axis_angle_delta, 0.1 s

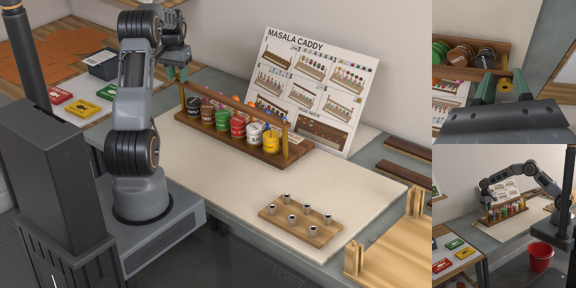R 495 325 169, 0 0 -100, -29 96 0, 36. Base. Camera -656 -1101 1096, 56 62 -55, 70 -71 -9

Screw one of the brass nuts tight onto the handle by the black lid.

position: 0.7 0.2 0.2; gripper: 4.2
